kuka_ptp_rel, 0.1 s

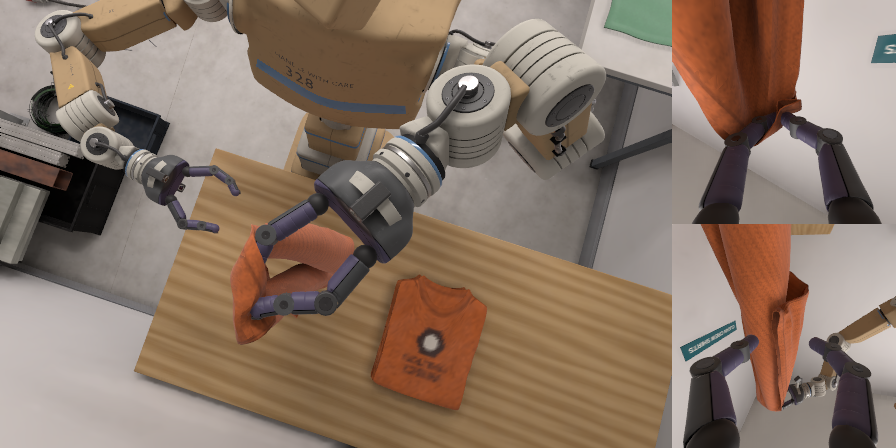R joints 80 56 -66 109 -18 29 -2, 429 -91 542, 16 99 -3, -99 16 0, 59, tips 0 -38 146, 0 38 147. L joints 137 19 -60 65 -66 -15 23, 506 87 901, 87 -50 0, 50 87 0, 0, tips 0 3 146, 0 -10 148. Torso joints 610. Base. Camera 456 134 1216, -10 -3 -99, -32 95 0

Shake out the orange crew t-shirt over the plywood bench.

R: PTP_REL {A1 1.39, A2 -2.08, A3 -1.05, A4 -1.37, A5 0.11, A6 -0.83, A7 0.30}
R: GRIP(59.6)
L: PTP_REL {A1 0.46, A2 -0.38, A3 -0.12, A4 -1.02, A5 0.00, A6 0.32, A7 -0.40}
SET_torso({t1 -2.6})
